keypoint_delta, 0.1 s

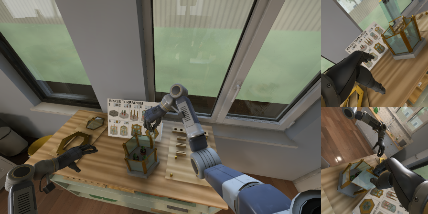R -45 491 393, -14 99 0, -93 -13 -35, 0, tips 15 40 123, 24 51 125, 6 51 125, -10 43 56, -22 42 51. L -389 628 294, 19 94 28, -54 34 -77, 96, tips 15 12 123, 21 -106 124, 4 -106 125, -13 -107 122, -28 -104 102. Base. Camera 802, 0 65 76, 100 0 0

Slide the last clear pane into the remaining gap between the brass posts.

R500504500t506541474i493476487m498478486r500500500l500500500 L500500500500500500500500500
